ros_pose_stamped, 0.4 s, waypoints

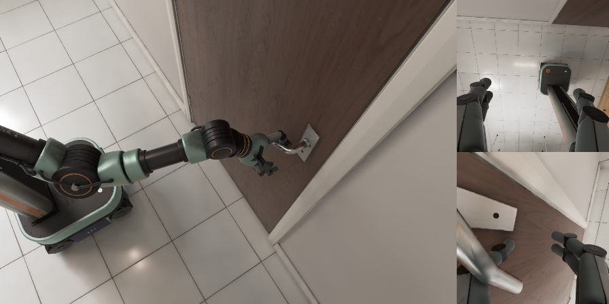R 702 -594 921, 67 -26 -69, -74 -24 -63, 60, tips 0 -39 145, 12 38 147, -12 38 147. L 314 329 1122, 0 0 -100, 0 -100 0, 126, tips 0 75 145, 12 -74 147, -12 -74 147. Camera 375 -812 1757, 23 33 -91, 84 -54 2
right_pose: {position: {x: 0.7024, y: -0.5937, z: 0.9214}, orientation: {x: -0.695, y: 0.602, z: -0.370, w: 0.131}}
right_gripper: {position: 0.0596}
right_thumb: {thumb_x: 0.0000, thumb_y: -0.0387, thumb_z: 0.1448}
right_index: {index_x: 0.0115, index_y: 0.0379, index_z: 0.1468}
right_middle: {middle_x: -0.0115, middle_y: 0.0379, middle_z: 0.1468}
left_pose: {position: {x: 0.3136, y: 0.3286, z: 1.1217}, orientation: {x: 1.000, y: 0.000, z: -0.001, w: 0.001}}
left_gripper: {position: 0.1261}
left_thumb: {thumb_x: 0.0000, thumb_y: 0.0752, thumb_z: 0.1454}
left_index: {index_x: 0.0115, index_y: -0.0741, index_z: 0.1465}
left_middle: {middle_x: -0.0115, middle_y: -0.0741, middle_z: 0.1465}

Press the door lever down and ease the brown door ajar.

right_pose: {position: {x: 0.6752, y: -0.5941, z: 0.9196}, orientation: {x: -0.696, y: 0.604, z: -0.364, w: 0.136}}
right_gripper: {position: 0.0576}
right_thumb: {thumb_x: 0.0000, thumb_y: -0.0367, thumb_z: 0.1449}
right_index: {index_x: 0.0115, index_y: 0.0376, index_z: 0.1470}
right_middle: {middle_x: -0.0115, middle_y: 0.0376, middle_z: 0.1470}
left_pose: {position: {x: 0.3138, y: 0.3272, z: 1.1221}, orientation: {x: 1.000, y: 0.000, z: -0.001, w: 0.000}}
